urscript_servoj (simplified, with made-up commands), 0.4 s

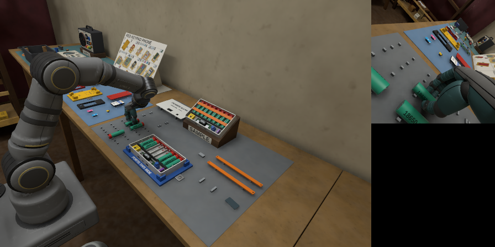R joints 0 20 6 99 39 64 -103, 454 147 15, 0 0 -100, -1 100 0, 13, tips 13 27 104, 20 53 105, 5 52 105. Torso joints 417. Base. Camera 51 -585 508, 60 61 -52, 73 -68 6
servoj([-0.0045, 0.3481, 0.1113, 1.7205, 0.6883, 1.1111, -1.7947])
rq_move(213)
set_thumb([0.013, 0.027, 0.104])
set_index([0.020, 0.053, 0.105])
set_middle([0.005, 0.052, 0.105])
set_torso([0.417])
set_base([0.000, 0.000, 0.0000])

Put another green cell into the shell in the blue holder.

servoj([0.0573, 0.2971, 0.0879, 1.7182, 0.6980, 1.2127, -1.8184])
rq_move(255)
set_thumb([0.014, 0.037, 0.101])
set_index([0.019, 0.048, 0.104])
set_middle([0.005, 0.047, 0.102])
set_base([0.000, 0.000, -0.0001])
